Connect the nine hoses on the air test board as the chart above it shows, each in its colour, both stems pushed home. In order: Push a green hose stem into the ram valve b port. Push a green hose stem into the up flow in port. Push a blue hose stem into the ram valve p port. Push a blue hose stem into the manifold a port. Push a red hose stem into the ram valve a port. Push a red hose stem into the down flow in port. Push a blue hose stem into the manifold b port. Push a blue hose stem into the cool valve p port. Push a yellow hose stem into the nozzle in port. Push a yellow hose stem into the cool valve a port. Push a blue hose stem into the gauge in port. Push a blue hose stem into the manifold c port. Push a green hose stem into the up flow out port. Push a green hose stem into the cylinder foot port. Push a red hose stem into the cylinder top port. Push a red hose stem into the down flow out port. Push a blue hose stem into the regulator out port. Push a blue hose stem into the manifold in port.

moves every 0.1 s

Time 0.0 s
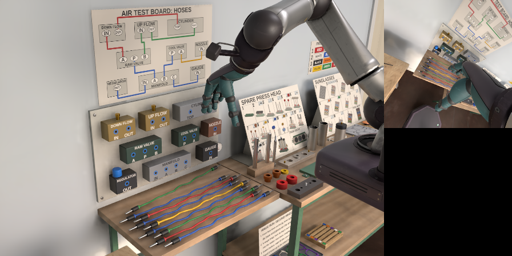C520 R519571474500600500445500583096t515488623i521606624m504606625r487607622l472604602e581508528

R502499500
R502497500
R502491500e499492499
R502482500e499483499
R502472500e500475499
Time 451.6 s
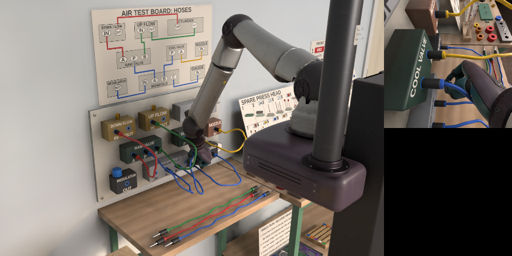C520 R500660593451581534585534541000t509537624i516558626m507545563r490542556l478542551e536531546

hold
hold
R498498501
hold
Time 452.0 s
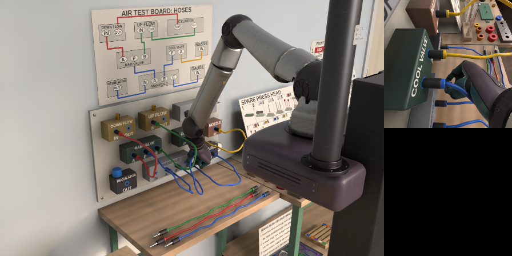C520 R500660593451580534585534541000t509537624i516558626m507545563r490543556l478542551e536531546

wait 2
Rr500501499
Rt510531485i506467482m500500501r500500501l501499501
Rt508515494i503483492m500500504r500500503l500499501
Rt506498500i499500498m500499509r500498509l501497505
Rt506493501i499506499m500499509l500498505
Rt506492501i498506499
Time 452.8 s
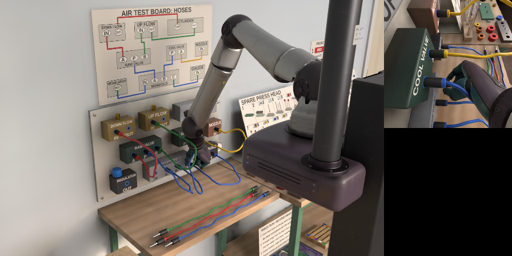C520 R500660593451580534584534542006t514532624i516562625m507544572r490541564l478539556e536531546

Rt505493501i499505500m499500503l500500502
Ri499502500m499500502r500499501l501500502
Rr500499501
R502499499501498501500i500499500l500500502
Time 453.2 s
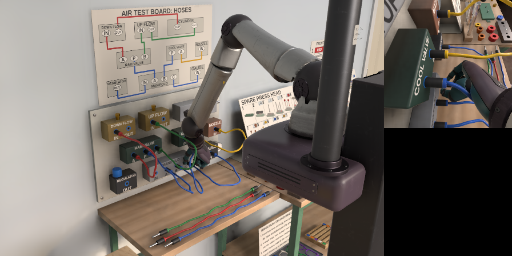C520 R499660593451580534584534542013t517527625i515565625m506544574r490540566l479539558e536531546

R503500498503495503500l500500502
R506501497506492506500t499501500
R508502495508489508500
R509502494509488509500t499502499
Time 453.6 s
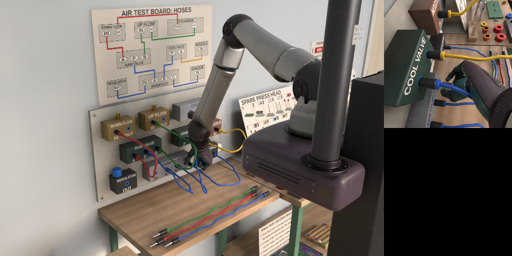C520 R501660593443575534578536551012t516527625i515564625m506544574r490540566l479539560e537531546

R507502493509488509500t499502499
R505501495507490507500t499502500
hold
hold
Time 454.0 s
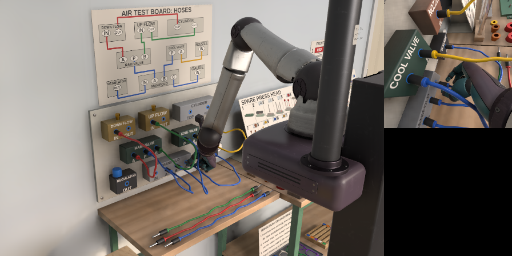C520 R502661592435569533570537561010t515529624i515564625m506544574r490540566l479539560e543533550

hold
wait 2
Rt500501500
Rt499505500i500497501
hold
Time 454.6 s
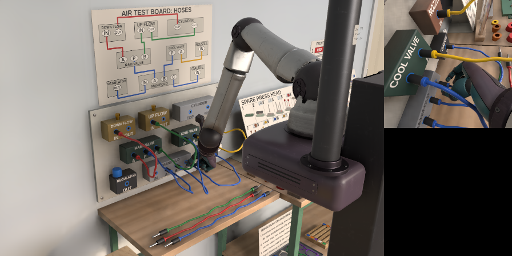C520 R502660592435568533570537561008t515531625i515564625m506544574r490540566l479539560e544534550

Rt500505500i501495500
Rt500500499i501493500
Rt500499500i500493500
Rt501510497i501491497m500500499l500500499
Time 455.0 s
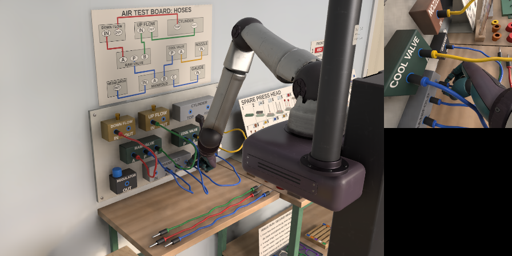C520 R502660592435568533570537561005t515532625i516559627m506544574r490540566l479539560e544534550

Rt503526491i504479490m500500497r500501498l500500498
Rt505539481i507468481r500500497l501500497
Rt505539480i507465479m501500497
Rm501500497r500500497l501501497
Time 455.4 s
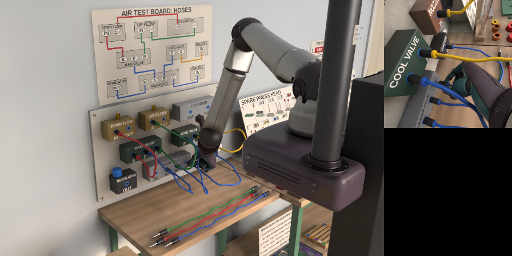C520 R502660592435568533570537561000t515536624i516558625m506544571r490540563l479539557e544534550

R501499499i507464479m500500497r500500497
Rm500500497l500500498
R500499500m500500497r500500497l500500498
R498498501
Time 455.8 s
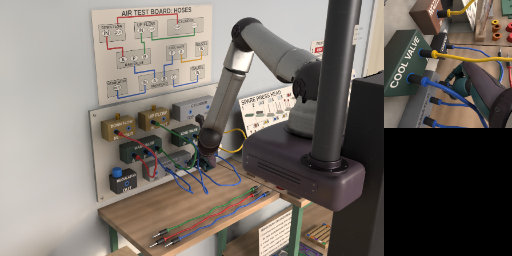C520 R502660592435568533570537561000t514536624i516558625m507544567r491540560l479540554e544534550

R495497503m500500497r500501497l500501498
R493497506
R491497508501500501500m500500497l500501498
R489498511m500501498r499501499
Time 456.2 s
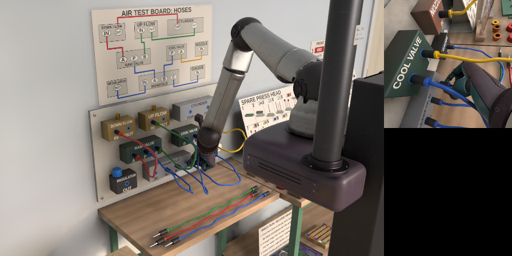C520 R501660592435568533570537561000t513536624i516559625m507544564r491541557l478541552e543533549

R488498512
R487498513
R488498512m500500499r500501499l500501499
R489498511
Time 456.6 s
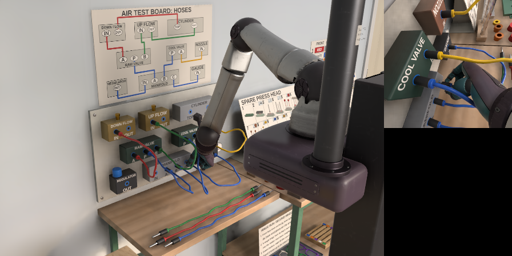C520 R500660594435568533570538560000t507537623i516559625m507545563r490542556l478542551e542534549

hold
hold
hold
hold
Rt509527489i505473487r500501500
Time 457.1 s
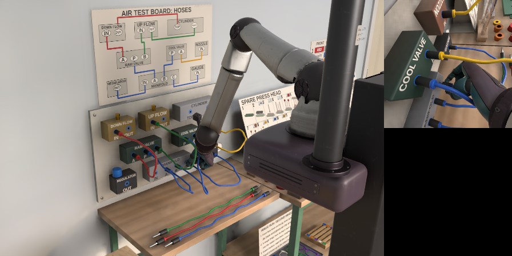C520 R500660594435569533570538560000t506537623i516559625m507545563r490542556l478542551e542534549

Rt503508498i502492498r500501500
Rt501499500i500501500r500499500
Rt501496500i499503500r500499500
Rt502494500i499504499m500500501
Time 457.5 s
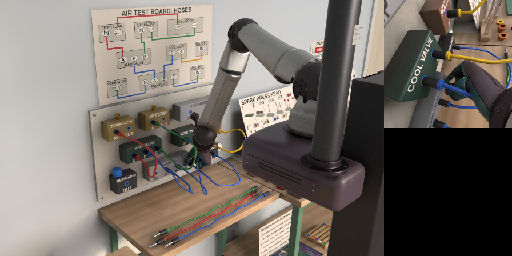C520 R497660596435568533570537561004t506534623i515560625m507545563r490542556l478542550e541534549

Rt505493501i499506500m500500502r500499502l500499501
Rt506496501i499506500m500499507r500499506l501498505
Rt506499501i499505500m500499505r500499505l501497505
Ri499504500m500497505l501498506
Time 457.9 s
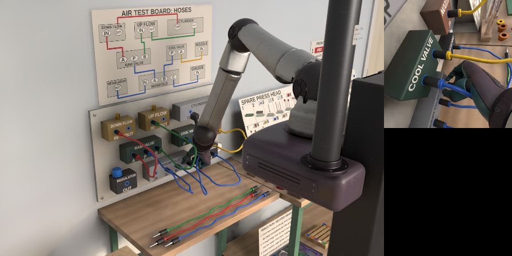C520 R497660596434568533570537561011t513529624i515566625m507544568r490541561l479539555e541534549

R502500498499499499500t503500500m500498504r500500502
R503500497t502500500r500500502l500500503
R505500495497498498500i500499500r500500502
R506500494497498497500i500497500m499501502r500500502l500500502
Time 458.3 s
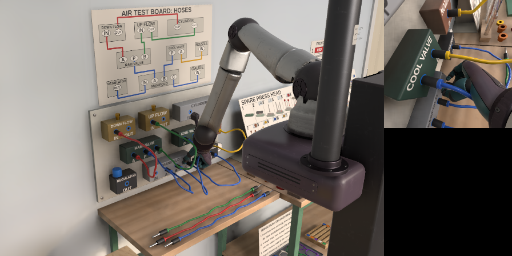C520 R498660595435569531569538562010t515529624i515568625m507542572r490541564l479539559e541534549

R506499494497498497500i500496500r500500502
R506499494497498497500r500500502
R506500494496498497500i500498500m500501501
R506500494496498497500m500501501
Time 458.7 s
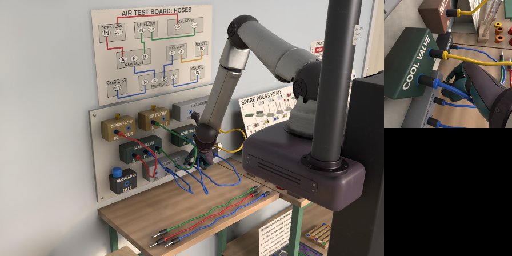C520 R499660594437572527569537562010t515529624i515565625m506543573r490541566l479539560e541532548

R506500495496499497500m500501501
R505500495497499497500
hold
hold
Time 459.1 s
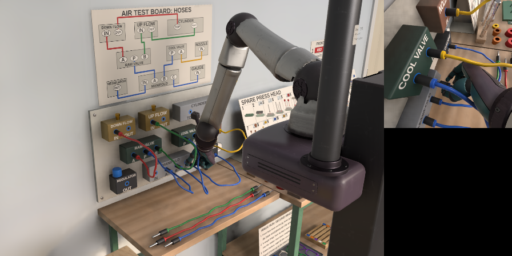C520 R501660592438575524570537561010t515529624i515564625m506543574r490541566l479539560e539530547

hold
R501499499
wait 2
Rt500504500i500495500
hold
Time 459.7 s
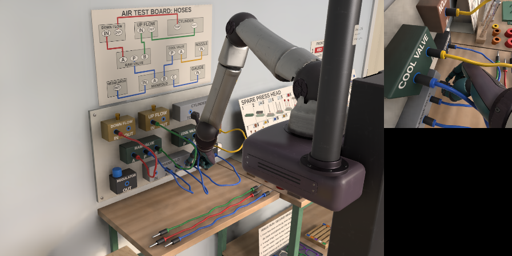C520 R501660592439575524570537561007t515531624i515562626m506543574r490541566l479539560e539530547

Rt500504500i501495500
Rt500504500i500497500
Rt500499500i500499500
Rt501514495i502484494m500500499r500500499l500500499
Rt503528488i505471486m500500497r500500497l501500497
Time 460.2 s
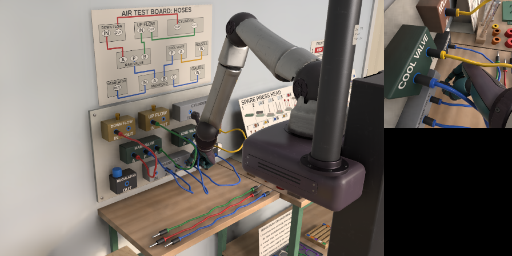C520 R501660592439575524570537561002t515534624i516559625m506543573r490541565l478539559e539530547

Rt505536481i508464479
Rt504535482m500500497r500500497l501501497
Rm500500497r500500497l501500497
Rm500500497
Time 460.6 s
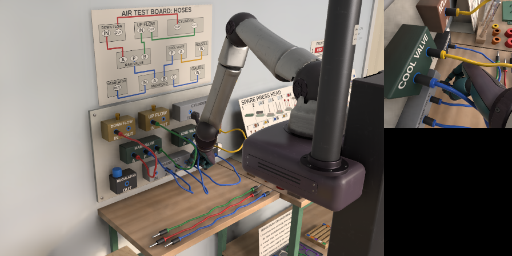C520 R501660592439575524570537561000t515536623i516558625m506544570r490540561l479539555e539530547

Rm500500497r500500497l500500498
hold
R499499501t505534483m500500497r500501497l500500498
R497498502
R495497504m500500497l500501498
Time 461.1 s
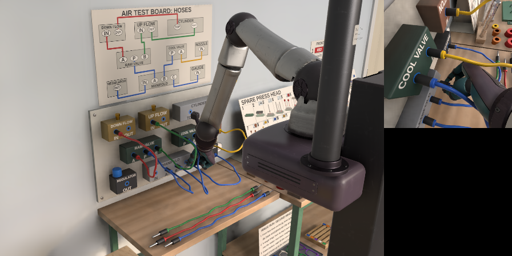C520 R501660592439575524570537561001t515536623i516559625m506544566r491541558l479539553e539530547

R493497506m500500497r499501498
R491497509
R489497511
R489498512m500501499r500501499l500501499
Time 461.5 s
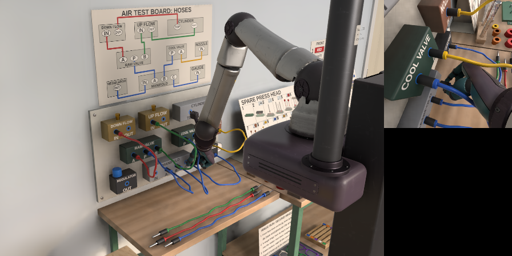C520 R500660593439576524570537561000t514536623i516559625m506544563r490542556l479540552e537530546

R489498512
R490498509
R493497506
hold
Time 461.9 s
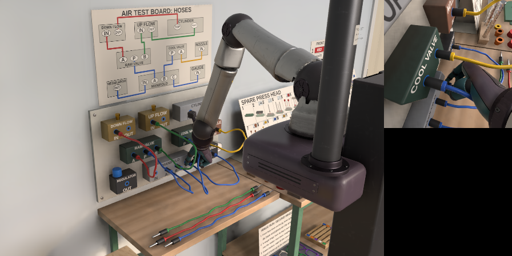C520 R498660595439576524570537561001t512536623i516559625m506545563r490543556l478541551e536530545

hold
Rt507532484i507466481
R496497502t503516494i503482493
R497497501t500499500i500501500
R499497500t501497500i500502500
R502496498t501495500i500503499
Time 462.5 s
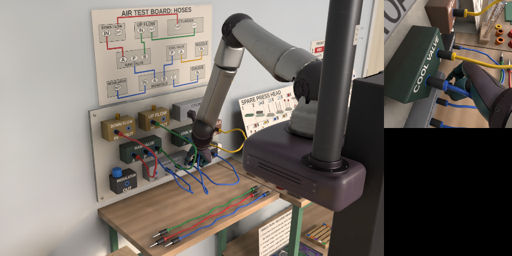C520 R497660596439575524570537561004t511535623i515562626m506545563r490543556l478541551e536530545

R509491494i500502499
R516485490
R524484483
R531488474t501498501m500499503r500499502l500499501
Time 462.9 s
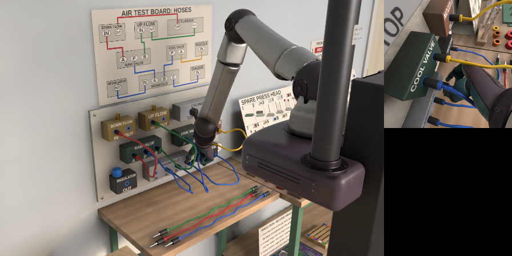C520 R501657593439575524570537561008t512531623i515564625m506545563r490543556l478541551e539526546

R539498463t503497501m500499504r500499503l500499503
R544505453t504497502m500497506r500498508l501498506
R546511445t502499501i500500501m500500507
R544512439m500500505r500500504
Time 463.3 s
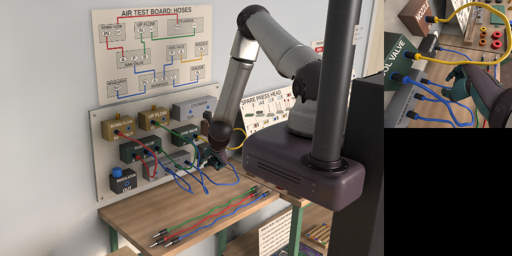C520 R513657581439575524570537561010t515528624i515565625m507542569r490540562l479539556e549525549

R539512435r500500502l500500502
R531510431m500500502r500500502l500500502
R518511428m500500502
R504511427500499500500m500500502r500500502l500500502
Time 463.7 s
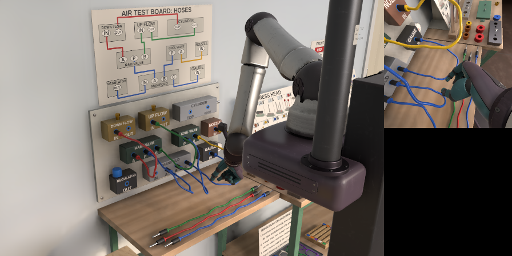C520 R524661561439575524570537561010t515529624i515565626m507543572r490540565l479539558e554531552

R489512432501496500500m500501502
R478511439502492499500
R474510450503486498500
R473508460504481497500
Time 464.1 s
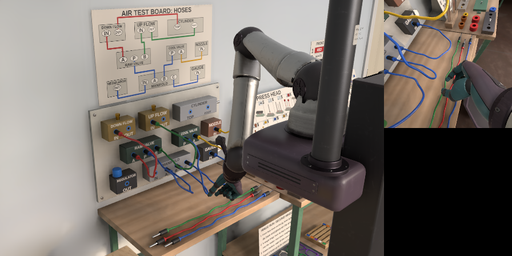C520 R520664541438575521566535566011t515529624i515565626m507544574r490540566l478539560e544542551

R475506468505477497500
R476505473505475497500
R477505476506474498500
R476505478506473498500
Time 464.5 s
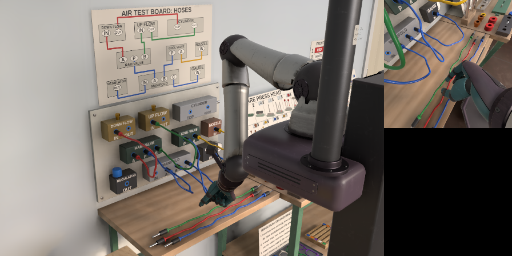C520 R512666532437577510548530582011t515529624i515565626m507544574r490540566l478539560e534546547

R476506479506473498500
R475505480506473498500
R476505481507474499500
R476505481507474499500
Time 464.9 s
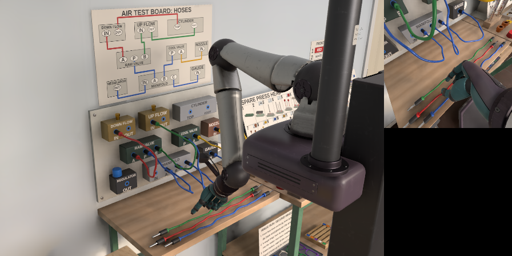C520 R504668525437578497523523595011t515529624i515565626m507544574r490540566l478539560e526548543

R476506482507474500500
R476506484506474500500
R476505485506474501500
R477505487506474501500
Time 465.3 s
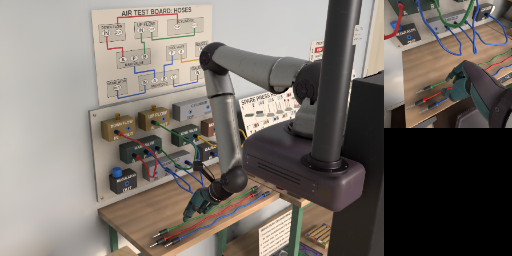C520 R496670519440579485496516599011t515529624i515565626m507544574r490540566l478539560e519550538

R477505488506474502500
R478506490507474502500
R478506493506474503500
R479507496506474503500
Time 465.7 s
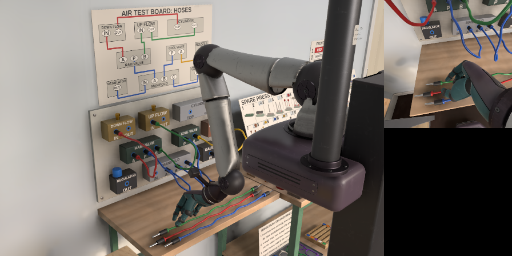C520 R489672516444579474469509595011t515529624i515565626m507544574r490540566l478539560e515551534

R479507499506473503500
R480508502506474503500
R483507504505477503500
R487505504503482503500
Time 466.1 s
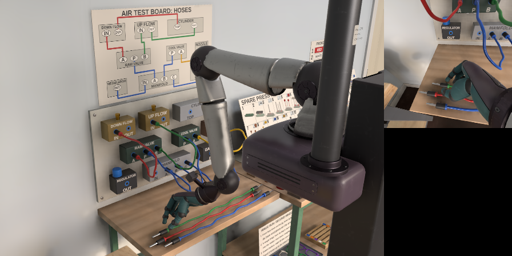C520 R483675515450579464444502583011t515529624i515565626m507544574r490540566l478539560e513552532

R493503503502489502500
hold
hold
hold
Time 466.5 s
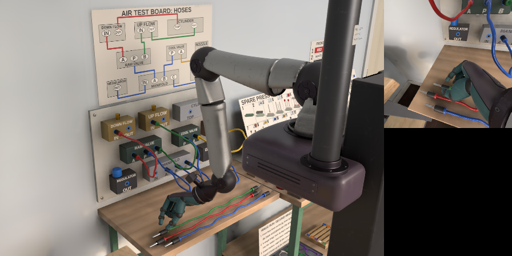C520 R481676516452579461437500577011t515529624i515565626m507544574r490540566l478539560e513552532

hold
R501503501t500501500i500499500
R501507501500499500500
R501512502t500501500
R501514501
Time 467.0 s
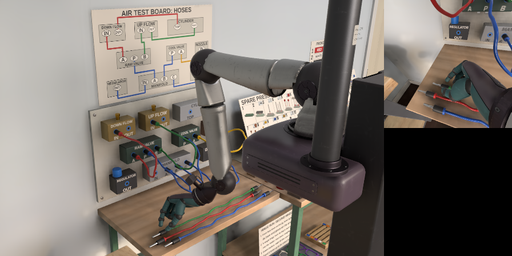C520 R481678516453579461436500577009t515530624i515564626m507544574r490540566l478539560e513554532

R501513501
R501510500
R501506500
hold
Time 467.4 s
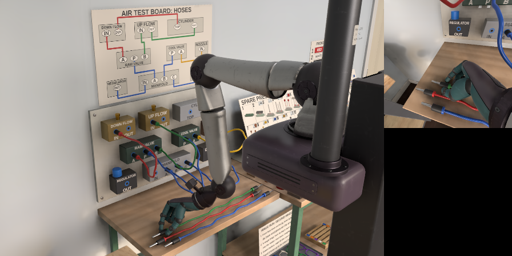C520 R481681516453579460436500577009t515530624i515564626m507544574r490540566l478539560e513557532

hold
hold
Rt500505500i500494500
hold
Rt500505500i501493500
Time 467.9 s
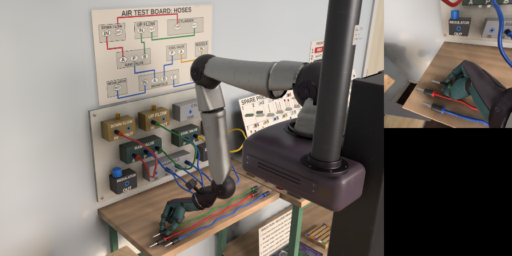C520 R481681516453579460436500577004t516533625i515560626m507544574r490540566l478539560e513558532

Rt500501499i501497499
Rt500508498i502491497m500500499r500500499l501500499
Rt501515495i503485494m500500497r500500497l501500497
Ri502487495
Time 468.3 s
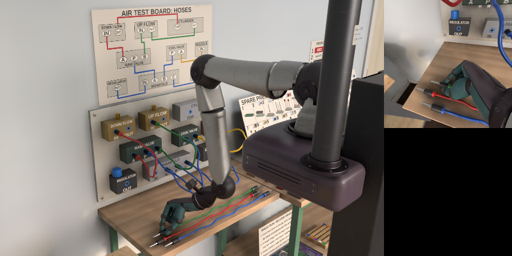C520 R481681516453579460436500577002t516533624i517558626m507544572r490540564l479539558e513558532

Rt500509497i500492497m500500497r500500497l501500497
Rm500500497r500500497l501500497
Rm500500497
Rt501508498m500500497r500500497l500500498
Rm500500497r500500497l500500498
